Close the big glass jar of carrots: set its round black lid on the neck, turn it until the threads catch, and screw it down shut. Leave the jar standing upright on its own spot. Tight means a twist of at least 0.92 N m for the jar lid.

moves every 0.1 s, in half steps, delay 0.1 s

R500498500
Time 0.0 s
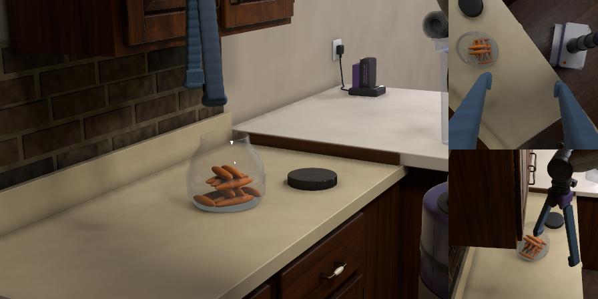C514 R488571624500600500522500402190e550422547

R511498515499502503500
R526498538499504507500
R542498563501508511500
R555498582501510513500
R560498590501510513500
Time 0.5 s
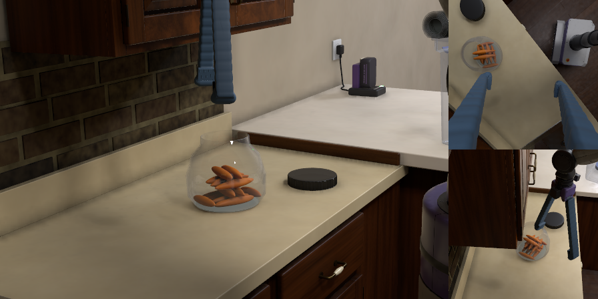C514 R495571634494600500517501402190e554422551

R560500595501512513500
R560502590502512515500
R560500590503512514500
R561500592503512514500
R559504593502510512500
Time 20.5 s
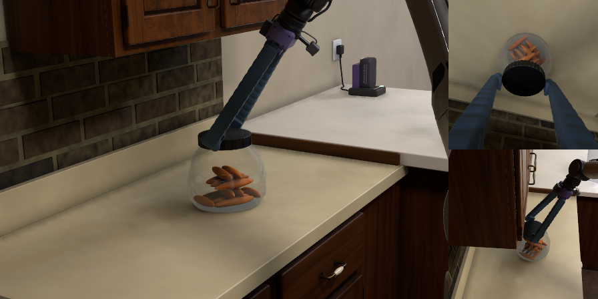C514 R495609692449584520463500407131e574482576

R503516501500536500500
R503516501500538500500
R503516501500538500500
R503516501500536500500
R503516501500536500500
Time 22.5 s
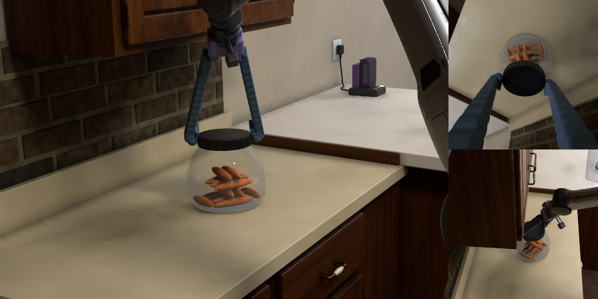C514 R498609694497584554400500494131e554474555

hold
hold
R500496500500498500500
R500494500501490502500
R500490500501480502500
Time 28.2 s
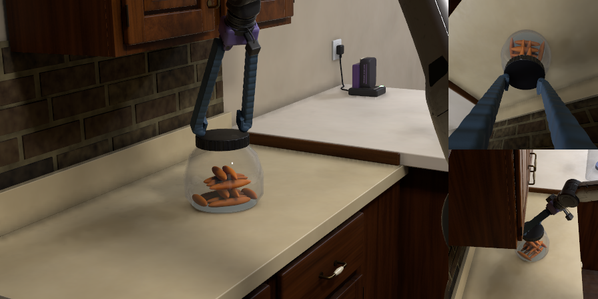C514 R496602694484583553404500472086e561471553

hold
hold
R504526500497506499500
R503514498497504499500
R505498497498502501500
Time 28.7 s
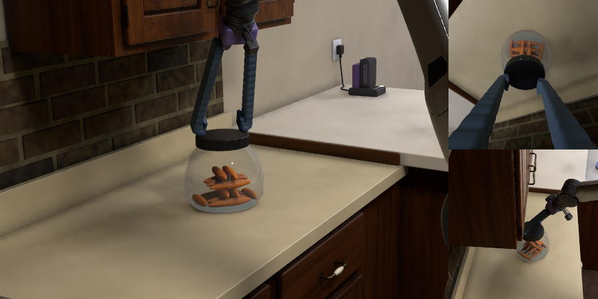C514 R496602694485584553404500473086e560471553

R508482493500500500540
R515468482500500500540
R524458468500502500540
R541454454500502500540
R556452444500500500540
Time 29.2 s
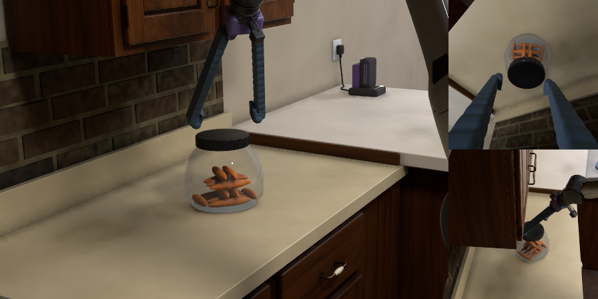C514 R500596689485584552404500473135e564468548

R563456437500500500540
R564462439497500499522
R556472448
R545480461
R523488480499502498500
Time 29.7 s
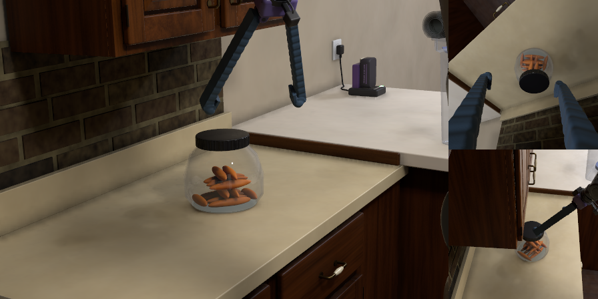C514 R516586673484583553404499472190e576458529

R506496494
hold
hold
hold
hold
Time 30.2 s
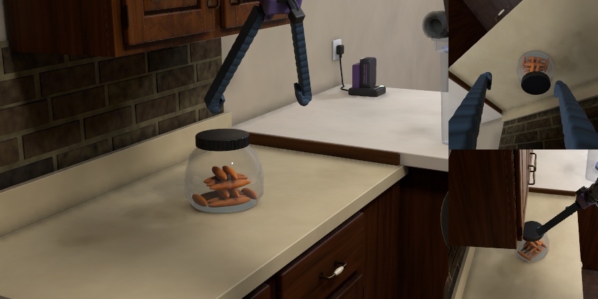C514 R518585672485584553404500473190e578457526

hold
hold
hold
hold
hold
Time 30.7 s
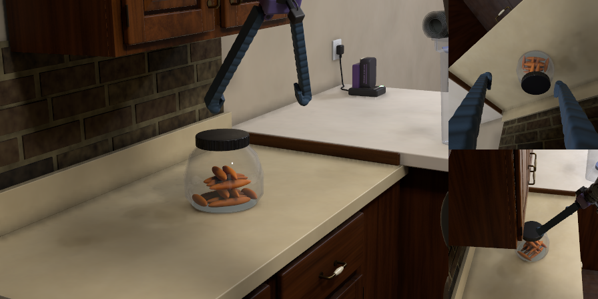C514 R518585672485584553404500473190e578457527

hold
hold
hold
hold
hold
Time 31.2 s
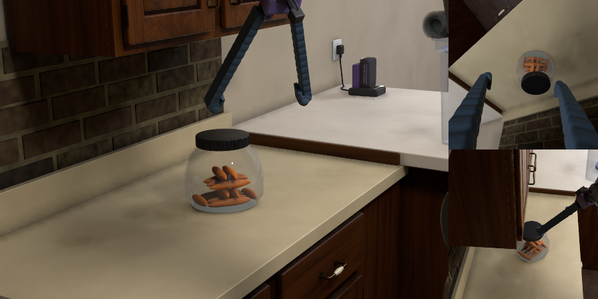C514 R518585672485584553404500473190e578457527

done
